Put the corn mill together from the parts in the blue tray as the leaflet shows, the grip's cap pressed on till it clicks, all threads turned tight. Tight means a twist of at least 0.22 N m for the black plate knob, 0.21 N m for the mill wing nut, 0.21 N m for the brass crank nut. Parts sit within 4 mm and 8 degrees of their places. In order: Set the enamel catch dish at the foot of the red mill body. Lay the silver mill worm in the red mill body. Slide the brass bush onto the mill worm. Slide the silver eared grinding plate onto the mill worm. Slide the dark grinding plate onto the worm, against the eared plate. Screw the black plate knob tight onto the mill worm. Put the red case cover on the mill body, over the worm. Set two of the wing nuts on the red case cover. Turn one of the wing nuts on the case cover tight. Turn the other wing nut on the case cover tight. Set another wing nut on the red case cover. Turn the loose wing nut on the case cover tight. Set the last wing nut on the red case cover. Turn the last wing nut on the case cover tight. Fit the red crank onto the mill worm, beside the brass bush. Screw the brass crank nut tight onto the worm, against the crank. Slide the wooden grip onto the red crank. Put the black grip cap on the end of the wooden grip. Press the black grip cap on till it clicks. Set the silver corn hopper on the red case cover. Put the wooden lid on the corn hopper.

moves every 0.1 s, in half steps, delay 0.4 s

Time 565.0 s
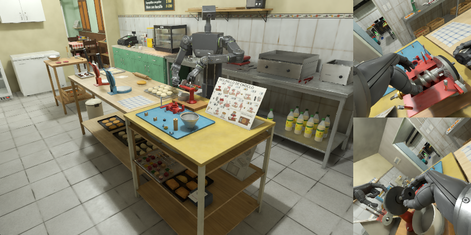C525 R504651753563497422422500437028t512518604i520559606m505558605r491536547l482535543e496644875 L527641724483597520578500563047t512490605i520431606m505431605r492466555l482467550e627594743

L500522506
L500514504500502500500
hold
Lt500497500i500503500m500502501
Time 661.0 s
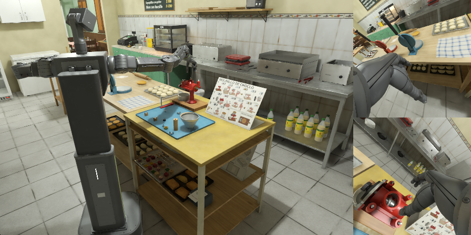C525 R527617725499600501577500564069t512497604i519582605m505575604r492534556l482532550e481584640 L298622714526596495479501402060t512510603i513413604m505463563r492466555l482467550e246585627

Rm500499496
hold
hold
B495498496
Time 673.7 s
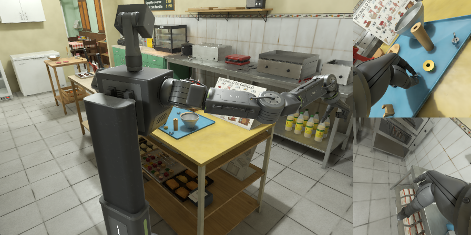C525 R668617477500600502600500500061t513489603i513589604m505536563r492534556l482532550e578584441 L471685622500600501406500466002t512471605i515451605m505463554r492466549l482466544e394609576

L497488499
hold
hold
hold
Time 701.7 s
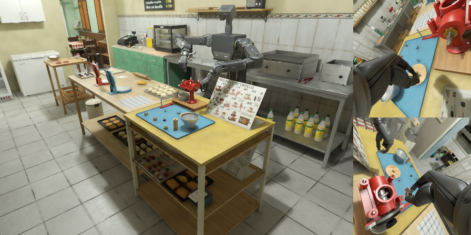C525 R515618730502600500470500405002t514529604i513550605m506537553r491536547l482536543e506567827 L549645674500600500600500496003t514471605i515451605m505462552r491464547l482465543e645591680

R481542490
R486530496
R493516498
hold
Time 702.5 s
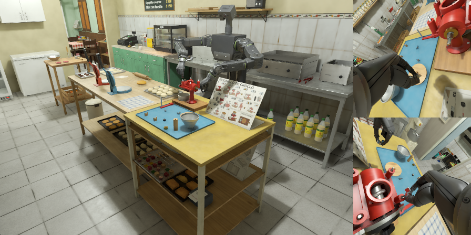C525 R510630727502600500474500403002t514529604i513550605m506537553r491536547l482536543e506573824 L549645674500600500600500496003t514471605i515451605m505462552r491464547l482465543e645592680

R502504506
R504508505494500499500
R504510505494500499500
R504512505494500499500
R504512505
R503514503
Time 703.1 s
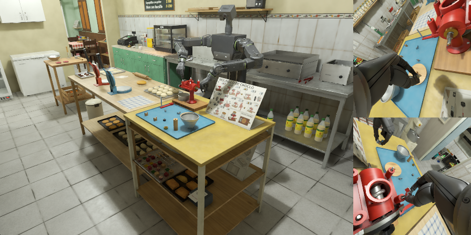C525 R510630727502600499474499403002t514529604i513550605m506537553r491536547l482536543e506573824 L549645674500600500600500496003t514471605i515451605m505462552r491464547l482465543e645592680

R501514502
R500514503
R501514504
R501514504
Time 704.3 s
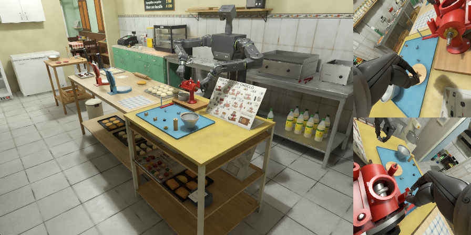C525 R510636727502600496474496404002t513529604i513550605m506537553r491536547l482536543e506577825 L549645674500600500600500496003t514471605i515451605m505462552r491464547l482465543e645592680

Rt500499500i500501500
Rt500499500
Rt500498500i500502500
R500500503t500498500i500502500 Lt498485494
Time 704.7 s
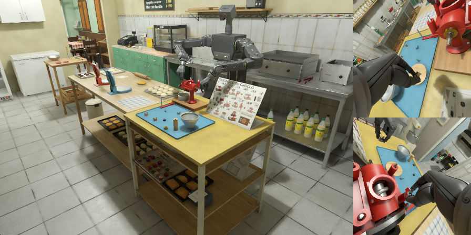C525 R510636727502600496474496404002t513529604i513550605m506537553r491536547l482536543e506577825 L549645674500600500600500496002t517471605i513450606m505462552r491464547l482465543e645592680

Rt500496500i500504500
Rt500490500i500509500m500499504r500500503l500500502
Rt500490500i500510500r500498505l500499503
Rm500500505r500499503l501498505
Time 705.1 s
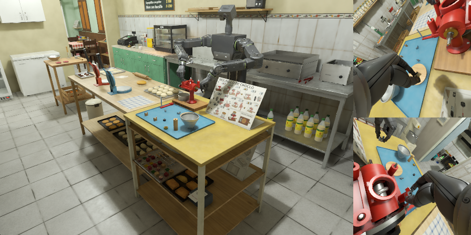C525 R510636727502600496474497404006t513527604i513553605m506537553r491536547l482536543e506578825 L549645674500600500600500496002t517471605i513450606m505462552r491464547l482465543e645592680

Rm500500505r501498503l500499503
Rm500500505r501499503
Rl500500501
Rr500500503l501499503
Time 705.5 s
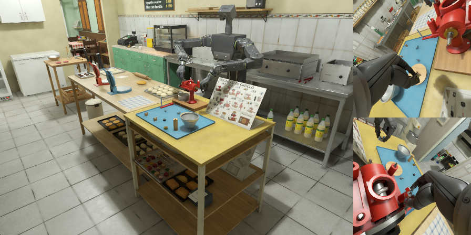C525 R510636727502600496474497404017t513519604i513560605m506536556r491535550l481535544e506578825 L549645674500600500600500496002t515471605i513450606m505462552r491464547l482465543e645592680

hold
hold
R501498504501500502500
R502496506503500503500 Lt499485495i503517493
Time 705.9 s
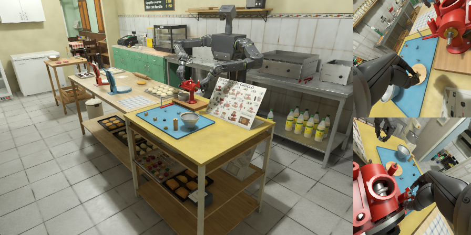C525 R510636727502600496474497404022t513516604i513564605m506536562r492534554l481534548e506578825 L549645674500600500600500496002t515471605i513450606m505462552r491464547l482465543e645592680

R504496507504500502500
R505494509504500502500
R503494510504500502500
R503492510
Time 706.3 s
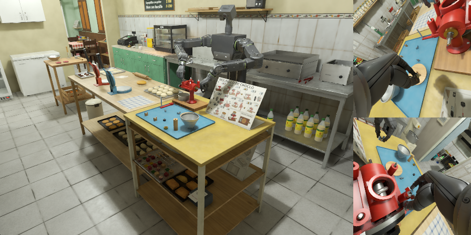C525 R510636727502600496474497403022t513515604i513564605m506537562r492534556l482533550e506577825 L549645674500600500600500496002t514471605i513450606m505462552r491464547l482465543e645592680

R502492512504500502500
R493494516501494502500
R482498522501490502500
R478498531500486500500e495492525
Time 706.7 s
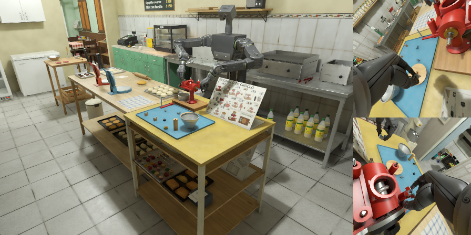C525 R510636728501600499474499403022t513515604i513564605m506537562r492534556l482533550e506577825 L549645674500600500600500496003t512472605i513451605m505462552r491464547l482465543e645592680

R482500538500484500500
R495498538500482500500
R508498538500482500500
R520498528500482500500
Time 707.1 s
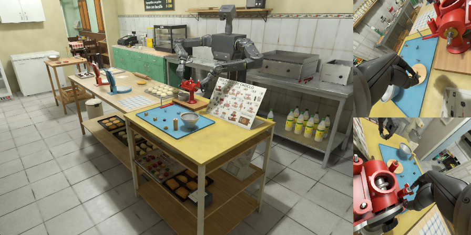C525 R508635731500600500479500402022t513515604i513564605m506537562r492534556l482533550e505575828 L549645674500600500600500496003t512472605i513451605m505462552r491464547l482465543e645592680

R528500518500482500500i500496499
R532500505500482500500 Lt503484495
R534500491500482500500i500495500
R529500479500482500500i501496500
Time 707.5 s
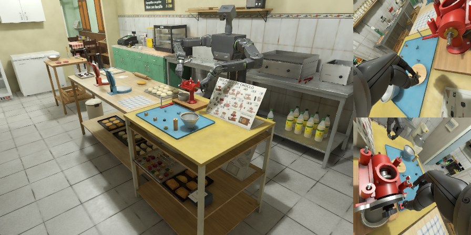C525 R508635736500600500487500401024t513515604i513567606m506537562r492534556l482533550e504575832 L549645674500600500600500496003t512472605i513451605m505462552r491464547l482465543e645592680

R520500468502482499500i502497500
R505502465502482499500i501499500
R491502464500482500500i501502501
R476502473500482500500i501505501
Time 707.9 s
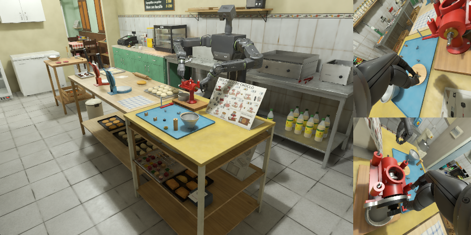C525 R512635736499600499497499400022t513515604i512563605m506537562r492534556l482533550e504575833 L548645674501600500600499496003t513472605i513451605m505462552r491464547l482465543e645592680

R466504484500482500500i500508501
R458502499500484500500i498512502
R449502511498484501500i497516502
R447504520500486503500i495517502
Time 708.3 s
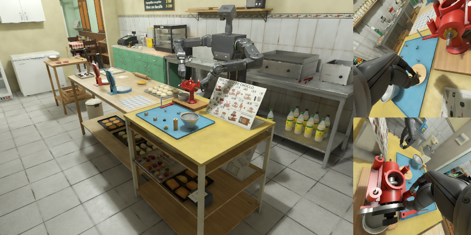C525 R513635731500600499508499400018t513515604i514555604m506536562r492534556l482533550e505576828 L549645674500600500600500496003t513472605i513451605m505462552r491464547l482465543e645592680

R460508530501484502500i495509500
R483504537500484500500
R509496539500484500500i498497500e496496524
R528494531498484501500i500495500e498498520
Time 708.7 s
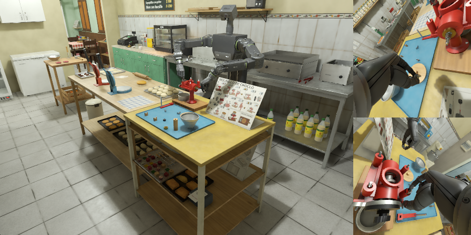C525 R508634731500600499518499402023t513516604i515566606m506537562r492534556l482533550e506579826 L550645674500600500600500496003t513472605i513451605m505462552r491464547l482465543e645592680

R539496520500482500500i501492500
R545500502500480500500i501494500
R543502486503480500500
R530502470503480500500i500503500
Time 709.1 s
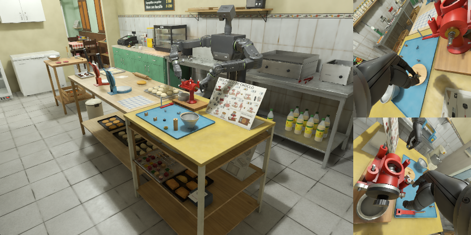C525 R504635736500600499527499404025t513515604i510570606m506537562r492534556l482533550e505579832 L548645674501600500600499496003t513472605i513451605m505462552r491464547l482465543e645592680

R517504460502482499500i500506500
R500504459500482500500i500510501
R483504460500484500500i499514501
R470504470500482500500i498511501
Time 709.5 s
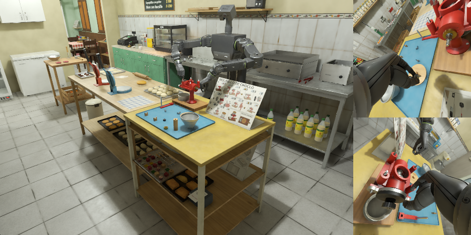C525 R511635736500600500538500407018t513515604i513556604m506536562r492534556l482533550e505580830 L549645675500600500600500496003t513472605i513451605m505462552r491464547l482465543e645592680

R465502482500484500500
R462498498498484501500
R463498512498484501500
R471498524500484503500i499498500
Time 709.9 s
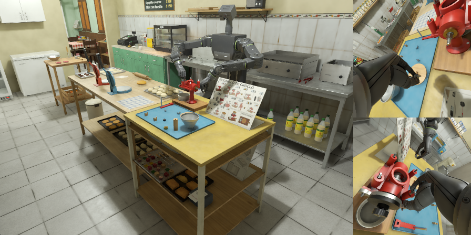C525 R510635730500600500546500411022t513515604i514563605m506537562r492534556l482533550e506582824 L549645674500600500600500496003t513472605i513451605m505462552r491464547l482465543e645592680

R478498533501482502500i500494500
R494500536500482500500i500492500
R508500535500482500500i501490499
R521500529500484500500i501490499e496498511
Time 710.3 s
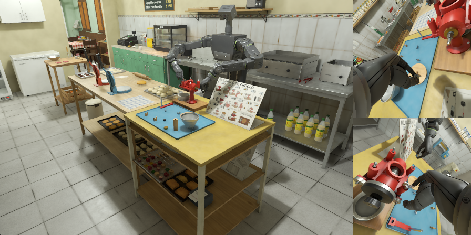C525 R503635730500600499556499417027t513515604i512573606m506537562r492534556l482533550e508585819 L549645674500600500600500496003t513472605i513451605m505462552r491464547l482465543e645591680

R529498520500484500500i502490499e498498504
R535498505500482500500e502498490
R536500491500482500500i502495500
R531502477502482499500i501499500
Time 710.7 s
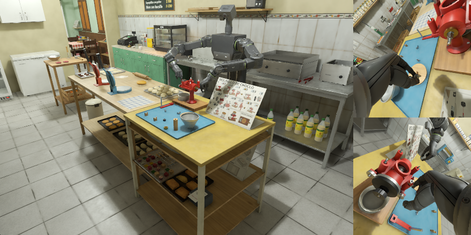C525 R503636734500600499563500422024t513515604i511568605m506537562r492534556l482533550e507585822 L549645674500600500600500496003t513472605i513451605m505462552r491464547l482465543e645591680

R520502468502482499500i501502501
R504502463500482500500i501505501
R490502462501482502500i500507501
R476502468501482502500i499509501
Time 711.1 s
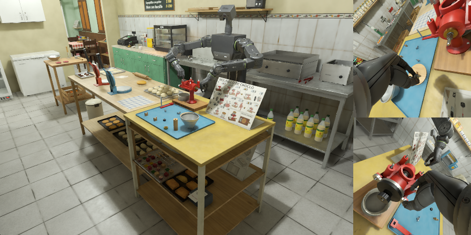C525 R507635735500600499570499429019t513515604i513557604m506536562r492534556l482533550e507585822 L549645674501600500600499496003t513472605i513451605m505462552r491464547l482465543e645592680

R464502472500484503500i497512502e528494430
R457504479498484501500i495513502e527484444
R453504487498486501500i492512501e520484455
R459506495498488501500i490509500e512486477
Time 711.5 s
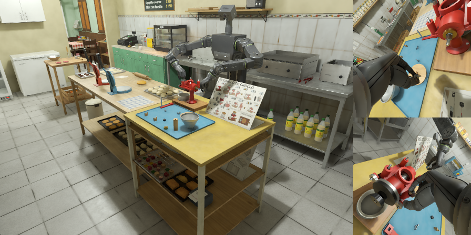C525 R508635730501600500579500438017t513515604i517555604m506537562r492534556l482533550e511586811 L549645675500600500600500496003t513472605i513451605m505462552r491464547l482465543e645592680

R468506503497488503500i487504499e502488493 Lt501484495i503516494
R485506510498488504500i486498499e493490511
R499504514498490504500i485492499e487492519
R504494512500494503500i486488499e488488517
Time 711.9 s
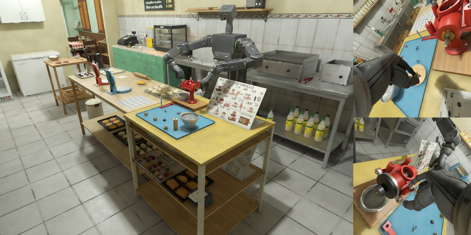C525 R503635731502600500585499448026t513515604i522571606m506537562r492534556l482533550e514584804 L549644676500600500600500496003t513472605i513451605m505462552r491464547l482465543e645592681

R504484505t500501500i491499499e493478514
R518476493t500506500i501501499e498472504
R534472485t500510500i502496499e502470490
R547480475t500510500i502490500
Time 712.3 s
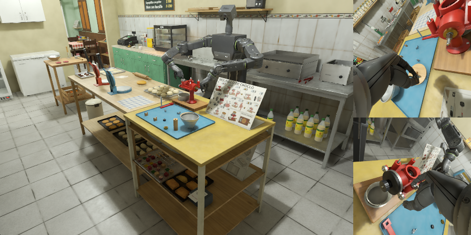C525 R501635733501600500590499456025t513515604i510569606m506537562r492534556l482533550e512582805 L549645674501600500600500496003t512472605i515451606m505462552r491464547l482465543e645592680

R549488468t500503500i501488500 Lt503483494
R538498474t500502500i501488500
Ri501499500
Rt500507499i501496499m500500499r500500499l500500499
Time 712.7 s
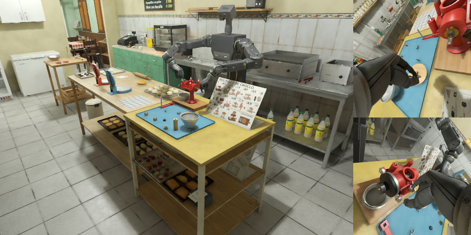C525 R505632730500600500589500455015t513524604i512565605m506537562r492534556l482533550e512577806 L549645674500600500600500496003t512472605i515451606m505462552r491464547l482465543e645591680

R503498503t500501500i500497500m499500500r499500500l500499500
hold
Rm500500501
Rt500503499i500498499 Lt504484494
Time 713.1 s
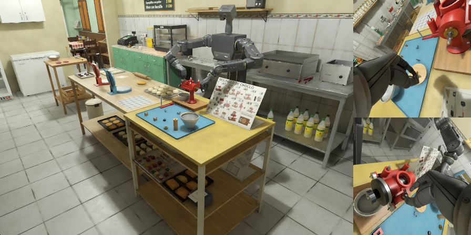C525 R510632726500600500589500455008t513526604i513557605m506537562r492534556l482533550e513577803 L549645674501600500600500496003t513472605i515451606m505462552r491464547l482465543e645591680

Rt500500501i500499500l500501500
R501500504500502500500t500503499i500497499
R501498504500506500500t501508498i501492498m500500498r501500498l500501498
R501498504500516500500t500499500i500501500m499500500r501500500l501500500
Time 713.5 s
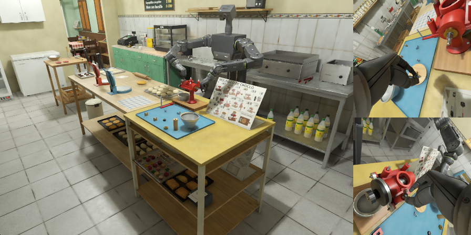C525 R510631727500600500589500455006t513526604i513554605m505536562r491533556l482532550e513577803 L549645674500600500600500496003t513472605i515451606m505462552r491464547l482465543e645591680

R501498504500524500500t500503500i500499500m500500499r500500499l501500500
R501498504500534500500t499494502i499504502m500500501r500500501
R501498504498542501500
R503498503498546501500e482484538
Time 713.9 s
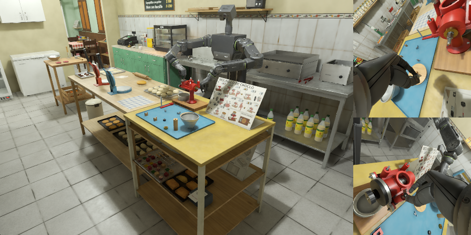C525 R510631727500600500588500452000t513532603i514548604m505536561r492534555l482533549e513577804 L549645674500600500600500496003t515472605i515451606m505462552r491464547l482465543e645591680

R503498503500546500500t500499500
R503498503499546498500
R503498503499548498500
R503498503499548498500e493470526
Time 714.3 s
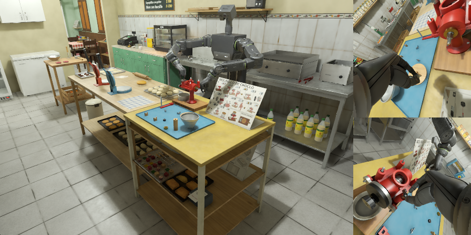C525 R510631727500600500577500437004t512527605i513552606m505536562r492533555l483533550e511576809 L549645674500600500600500496003t515472605i515451606m505462552r491464547l482465543e645591680

R503498503500548500500
R501498504500548500500
R503498503500548500500
R503498503498548501500
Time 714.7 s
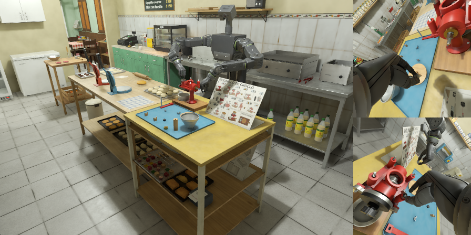C525 R510631726500600500554500416005t512527605i513552606m505536562r492534555l483533550e508571816 L549645674500600500600500496003t515472605i515451606m505462552r491464547l482465543e645592680

R503498503498548501500
R503498503500546500500
R503498503500546500500e517446483
R503498503500548500500e521448478
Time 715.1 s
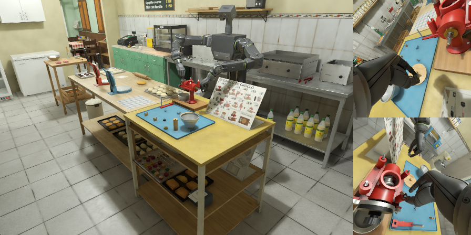C525 R510632726500600501532501405005t512527605i513552606m505536562r492534555l483533550e508566818 L549645674500600500600500496003t515472605i515451606m505462552r491464547l482465543e645592680

R503498503500548500500e524450475
R503496503499548498500e524456475
R503498503500546500500e519470479
R504500502500542500500e509492485
